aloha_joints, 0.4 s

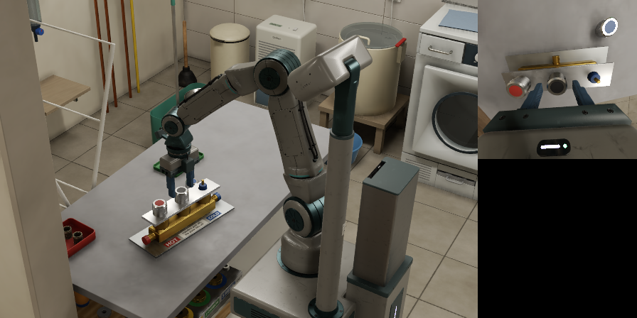R joints 15 14 22 119 -7 48 21, 464 29 133, -1 0 -100, -17 -98 0, 60. Torso joints 512. Base. Camera -638 1404 1387, 46 -70 -55, -84 -55 0
[0.267, 0.241, 0.385, 2.084, -0.122, 0.844, 0.364, 0.55, 0.512, 0.000, 0.000, 0.000]

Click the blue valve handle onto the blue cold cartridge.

[0.346, 0.264, 0.344, 1.973, -0.112, 0.929, 0.231, 0.55, 0.511, 0.000, 0.000, 0.000]
